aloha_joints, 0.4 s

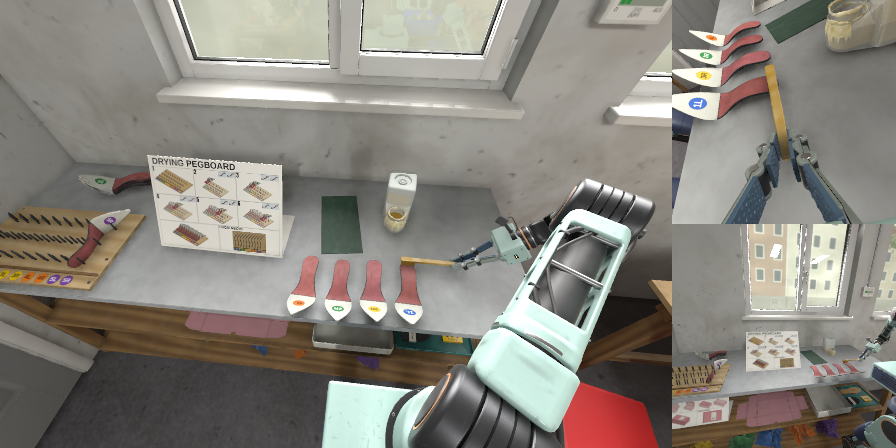R joints 37 75 -3 61 36 83 39, 501 -185 38, -6 74 -68, 99 -3 -12, 13. Torso joints 404. Base. Head 6 49. Camera -1 143 757, 65 7 -75, 10 -99 0
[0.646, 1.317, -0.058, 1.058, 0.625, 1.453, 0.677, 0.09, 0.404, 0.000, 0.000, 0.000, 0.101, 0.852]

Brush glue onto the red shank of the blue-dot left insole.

[0.803, 1.119, -0.001, 1.518, 0.672, 1.186, 0.263, 0.06, 0.404, 0.000, 0.000, 0.000, 0.098, 0.850]
